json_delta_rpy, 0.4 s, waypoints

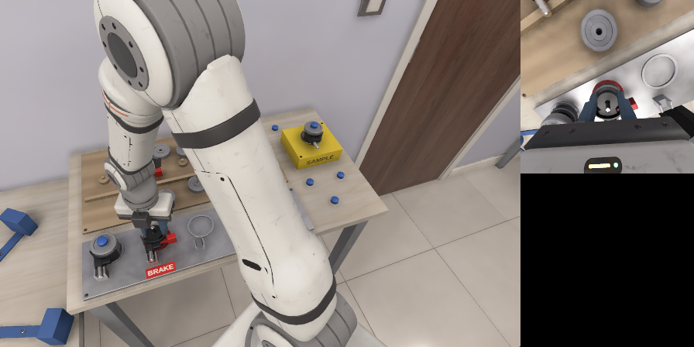R 461 12 925, 0 0 -100, -76 -65 1, 36. Base. Camera 50 155 1594, 39 -52 -76, -74 -66 6

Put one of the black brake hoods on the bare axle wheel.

{"arm": {"position": {"x": -0.2, "y": 0.0, "z": -3.4}, "rotation": {"roll": 0.0, "pitch": -0.1, "yaw": 0.0}, "grip": 0.44}}
